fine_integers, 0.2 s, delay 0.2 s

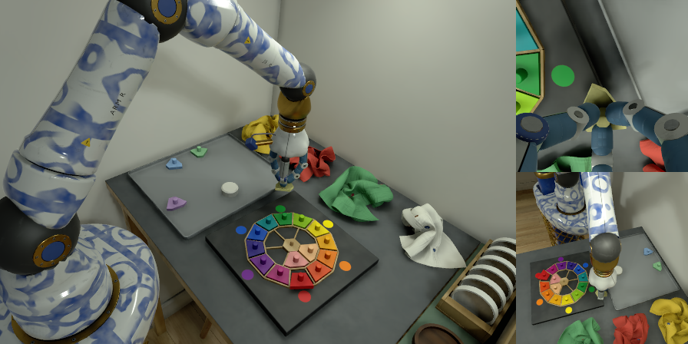R 548 -129 74, 0 0 -100, 94 34 0, 7, tips 0 -11 146, 11 6 146, -10 6 146. Base. Camera -47 -406 611, 67 40 -62, 55 -83 6
54788,-12902,7421,18033,25670,-18,694,0,-1083,14634,1061,604,14635,-976,585,14607,0,0,0

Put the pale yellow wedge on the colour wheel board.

52403,-15811,7346,23954,20237,-16,0,0,-308,14248,24,-77,14039,-51,49,14079,13,6,0
